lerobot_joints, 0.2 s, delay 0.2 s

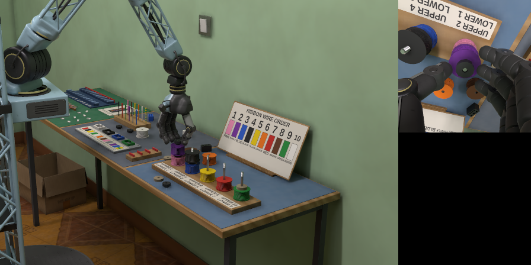R joints 51 36 28 122 -34 29 -110, 543 -257 122, 1 0 -100, -38 92 -1, 37, tips 0 -31 176, 30 29 178, 0 29 178, -30 29 178. Torso joints 523. Base. Camera -384 -2140 821, 45 84 -31, 88 -47 1
{"j1.pos": 51.0, "j2.pos": 36.2, "j3.pos": 27.6, "j4.pos": 121.6, "j5.pos": -34.2, "j6.pos": 29.4, "j7.pos": -110.2, "grip.pos": 25, "thumb_x.pos": 0.0, "thumb_y.pos": -31.3, "thumb_z.pos": 175.7, "index_x.pos": 30.3, "index_y.pos": 29.3, "index_z.pos": 178.2, "middle_x.pos": 0.0, "middle_y.pos": 29.4, "middle_z.pos": 178.1, "ring_x.pos": -30.3, "ring_y.pos": 29.2, "ring_z.pos": 177.9, "t1.pos": 523.3, "forward.pos": 0.0, "left.pos": 0.0, "turn_left.pos": 0.0}

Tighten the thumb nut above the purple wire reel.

{"j1.pos": 59.9, "j2.pos": 39.9, "j3.pos": 38.8, "j4.pos": 121.4, "j5.pos": -45.8, "j6.pos": 34.1, "j7.pos": -146.9, "grip.pos": 25, "thumb_x.pos": 0.0, "thumb_y.pos": -31.6, "thumb_z.pos": 175.4, "index_x.pos": 30.3, "index_y.pos": 29.4, "index_z.pos": 178.1, "middle_x.pos": 0.0, "middle_y.pos": 29.3, "middle_z.pos": 178.4, "ring_x.pos": -30.3, "ring_y.pos": 29.9, "ring_z.pos": 177.8, "t1.pos": 523.3, "forward.pos": 0.0, "left.pos": 0.0, "turn_left.pos": 0.0}
